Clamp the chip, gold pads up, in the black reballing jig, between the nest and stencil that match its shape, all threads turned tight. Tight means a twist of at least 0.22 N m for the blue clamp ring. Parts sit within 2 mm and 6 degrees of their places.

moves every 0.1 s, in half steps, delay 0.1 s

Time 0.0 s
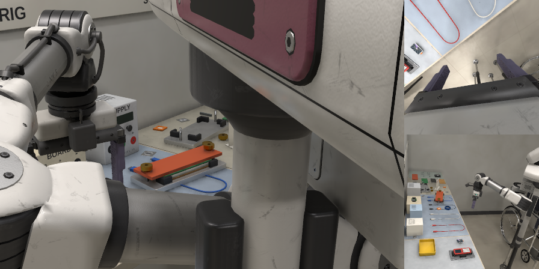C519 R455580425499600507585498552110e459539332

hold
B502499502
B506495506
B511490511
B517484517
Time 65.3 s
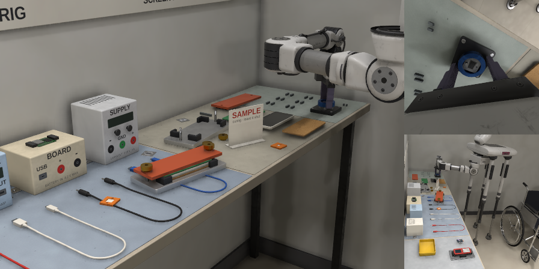C519 R609622684500600499526499403066e555563612

R501500498500486500500
R500500500500532500500e498496499
R500500500500572500500
R500500500498596499500e499494502
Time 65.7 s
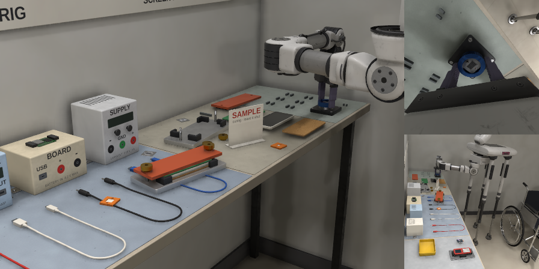C519 R610622684500600499521499402057e555563612

R500500500498608499500
R500500500498610499494
R500500500497610500500e502500501
R500500500499610502500
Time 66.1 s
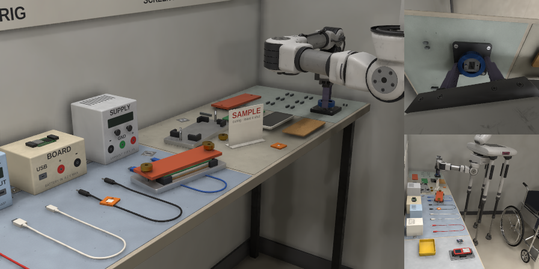C519 R610622684500600499448499415057e555563612

R500500500499608502500e502498501
R500500500497608500500
R500500500497610500500e502494501
R500500500499610502500
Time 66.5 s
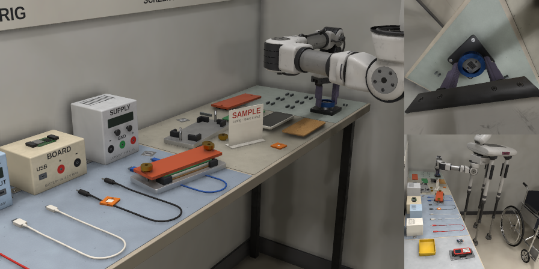C519 R610622684500600499403500476056e555563612

R498500499499610502500
R498500499499608502500e500498500
R498500499499608502500
R498500499497610500500e500494500
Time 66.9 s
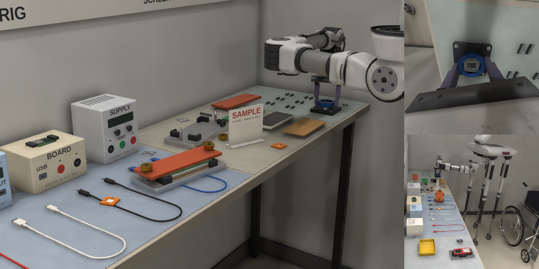C519 R610623684500600499419500559056e555563612

R498500499497610500500
R498498499498610499500e499496502
R499498502498608499500
R497498500497608500500
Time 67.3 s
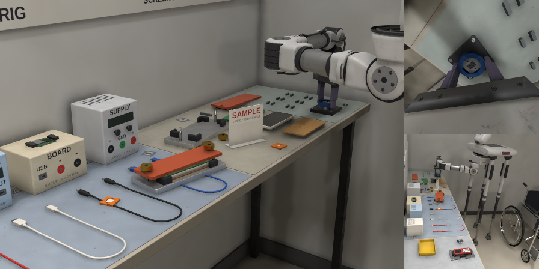C519 R610623684500600499484501599056e555563612

R497498500497610500500e502498501
R497498500497610500500
R497498500497608500500e500494503
R499498502497608500500
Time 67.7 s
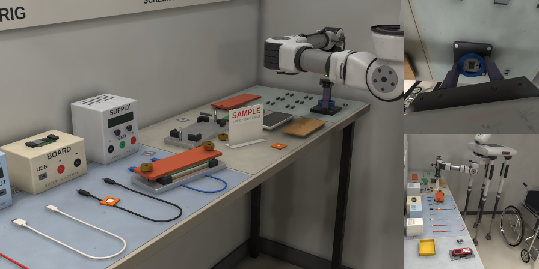C519 R610623684500600499550501586056e555563612

R499498502499610502500e502496501
R499498502499610502500
R499498502499608502500e499494502
R499498502499606502510
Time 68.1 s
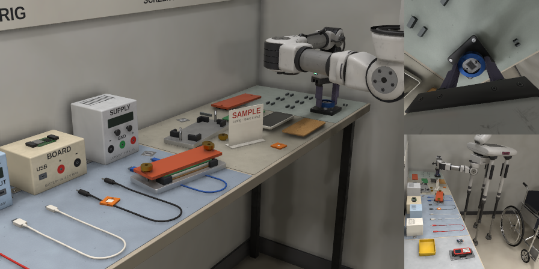C519 R610623684500600499596500526056e555563612

R499498502500588500500
R499498502500564500500
R499498502500534500500e500494503
hold
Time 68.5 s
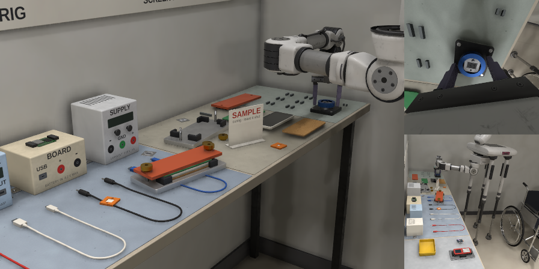C519 R609622684500600499595500470066e555563612

hold
R501502498500500500500
hold
R500500500
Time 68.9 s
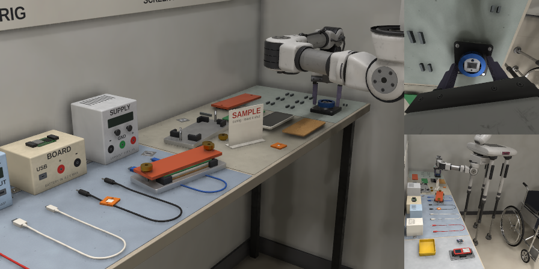C519 R610622684500600499595500469066e555563612

hold
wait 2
R500500500500478500500
R500500500500454500500
R500500500500426500500e500498503
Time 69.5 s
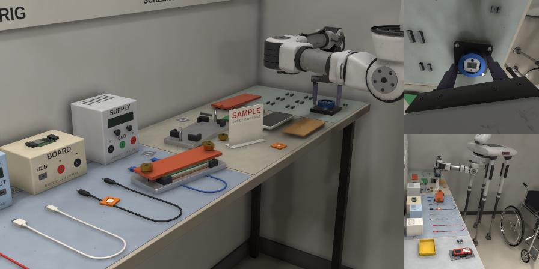C519 R610622684500600499598500479066e555563612

R500500500502404501500
R500500500502394501500e498498499
R500502500500392500500
R500500500500390500500e500498500
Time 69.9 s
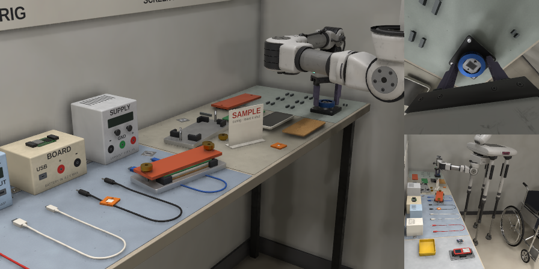C519 R610622684500600499590501544066e555563612

R500500500502390501500
R500498500502392501500e499496502
R500500500500392500500
R500500500500390500500e500498500
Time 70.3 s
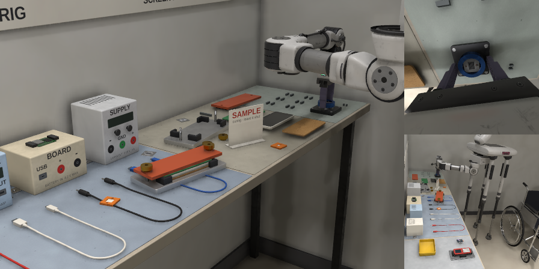C519 R610622684500600499533501594066e555563612

R500500500502390501500
R500500500502392501500e498498499
R500500500502392501500
R500500500500390500500e500498500
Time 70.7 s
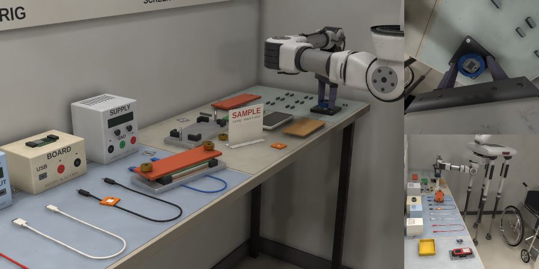C519 R610622684500600499457501591066e555563612

R500500500500390500500
R500500500502390501500e498498499
R500500500502392501500
R500500500502392501500e498498499
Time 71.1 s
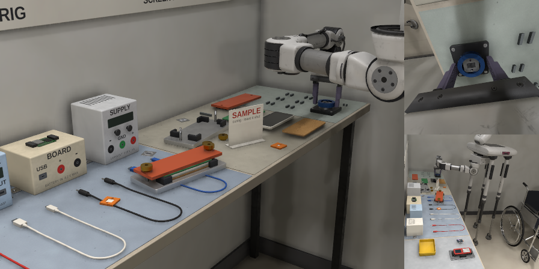C519 R610622684499600499406500534066e555563612

R500500500500392500500
R500500500500390500500e498498499
R500500500503390500500
R500500500502390501500e498498499
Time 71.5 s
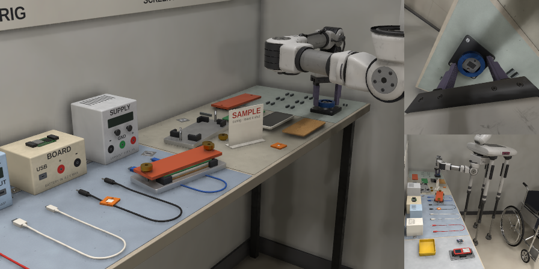C519 R610622684500600498409499458066e555563612

R500500500502392501500
R500500500502392501500e500498500
R500500500503392500500
R500500500501390498500e497498498
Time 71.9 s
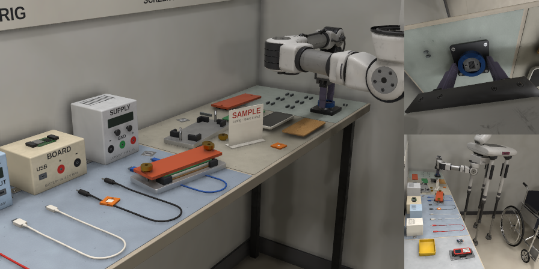C519 R610622684499600499473499404066e555563612

R501500498500394500500
R500500500500412500500
R500500500500440500485
R500500500500486500500
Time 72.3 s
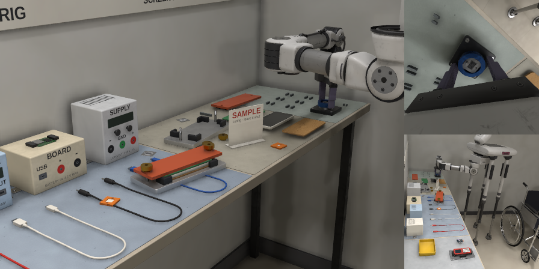C519 R610622684500600499531499405066e555564612

R500500500500532500500e499492502
R500500500500572500500
R499500502500596500500
R499500502500608500500e498500499
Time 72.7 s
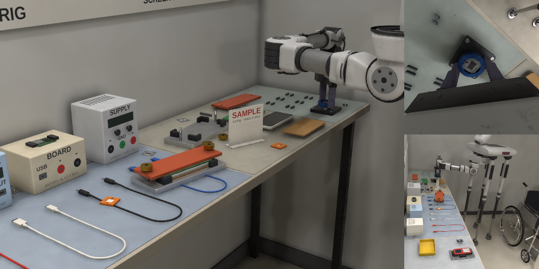C519 R610623684500600499503499400056e555564612

R499500502498610499494
R499500502498610499500e499494502
R499500502500608500500
R499498502499608502500
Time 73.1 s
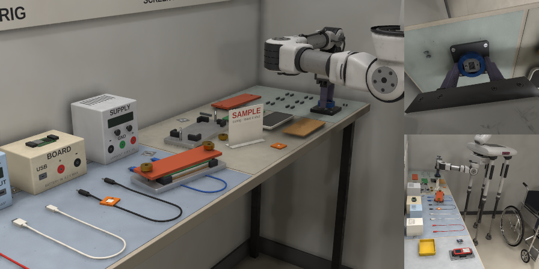C519 R610623684500600499432499427056e555563612

R499498502499608502500e502498501
R499498502500610500500
R499498502500610500500e499494502
R499498502499610502500
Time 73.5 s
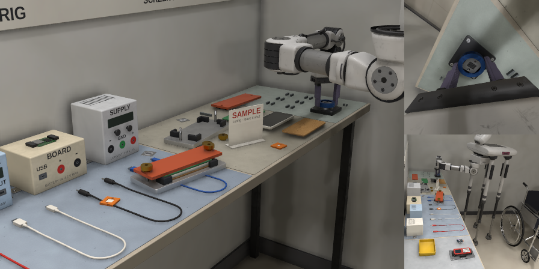C519 R610623684500600499400500496056e555563612

R499498502500608500500
R499498502500608500500e499498502
R499498502498610499500
R499498502498610499500e499494502
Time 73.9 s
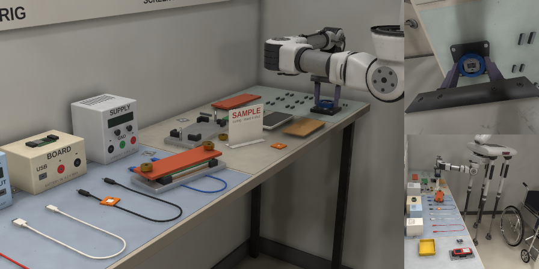C519 R610623684500600499433501574056e555563612

R499498502498610499500
R499498502498608499500
R499498502497608500500e502498501
R499498502499610502500
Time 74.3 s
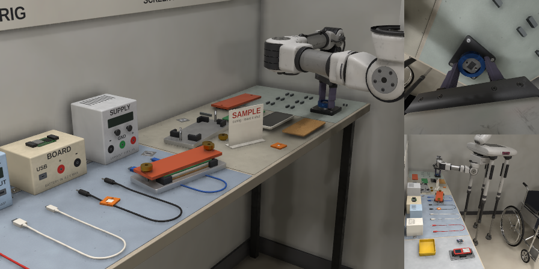C519 R610623684500600499494501600056e555563612

R499498502499610502500e500494500
R499498502498608499500
R499498502497608500500e502496501
R499498502497610500500
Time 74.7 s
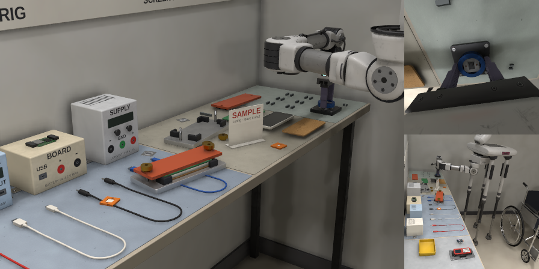C519 R610623684500600499566501575056e555563612

R499498502500610500500e498496499
R499498502500610500500
R499498502500606500510e498496499
R499498502500586500500
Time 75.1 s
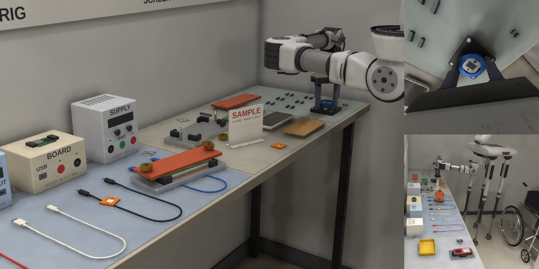C519 R610623684500600499600500507056e555563612

R499498502500564500500
R500498500500534500500
R501500498500512500500
hold
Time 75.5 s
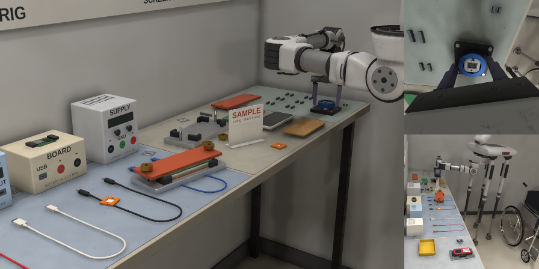C519 R610622684500600499595500469066e555563612

hold
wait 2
R500500500500480500500
R500500500500454500500e500494500
R500500500500424500500
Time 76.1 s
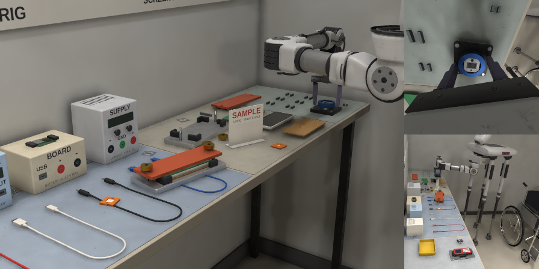C519 R610622684500600499597500478066e555563612

R500500500502402501500e499496502
R500502500502390501500
R500498500500386500500e499498502
R500498500500386500500
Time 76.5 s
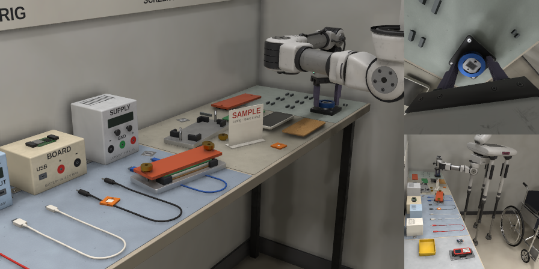C519 R610623684500600499589501546066e555563612

R500500500502386501500e500498500
R500502500502386501500
R500500500502386501500e498498499
R500500500500388500500
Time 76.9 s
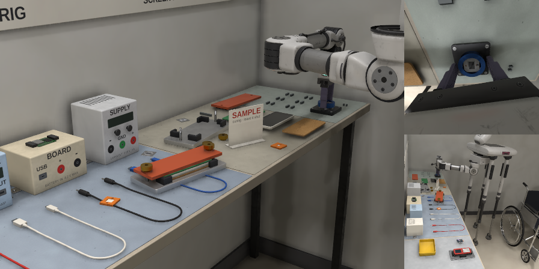C519 R610623684500600499528501596066e555563612

R500498500502388501500e500498500
R500500500502386501500
R500500500502386501500e498496499
R500502500501388498500
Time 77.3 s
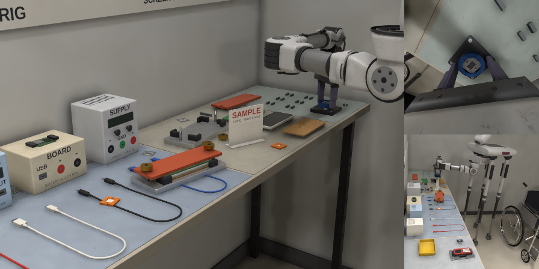C519 R610622684499600499442501581066e555563612

R500500500502388501500e500496500
R500500500500386500500
R500498500502386501500e499496502
R500500500502386501500
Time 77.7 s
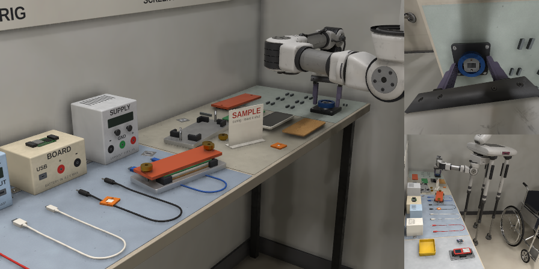C519 R610622684500600498403500524066e555563612

R500500500502388501500e500498500
R500500500501388498500
R500500500501390498500e497500498
R500500500500410500500
